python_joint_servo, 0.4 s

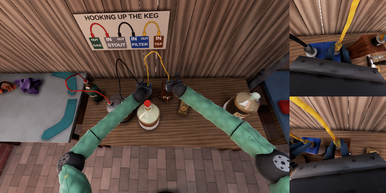R joints 81 -9 -106 47 -120 29 44, 1025 347 271, 61 44 -66, 57 -82 -1, 18. L joints 46 54 -57 82 -145 34 39, 980 496 226, 81 -4 -58, -5 -100 0, 18. Torso joints 808. Base. Camera 471 301 1125, 41 19 -89, 32 -95 -5
right.servo_j([1.409, -0.153, -1.859, 0.813, -2.088, 0.513, 0.768])
right.gripper.move(0.018)
left.servo_j([0.811, 0.937, -0.997, 1.439, -2.522, 0.588, 0.672])
left.gripper.move(0.018)
torso.move(0.808)
base.move(0.000, 0.000, 0.000)

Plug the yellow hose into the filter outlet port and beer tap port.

right.servo_j([1.388, -0.171, -1.861, 0.770, -2.056, 0.507, 0.724])
right.gripper.move(0.000)
left.servo_j([0.808, 0.920, -1.006, 1.406, -2.507, 0.574, 0.654])
left.gripper.move(0.000)
torso.move(0.807)
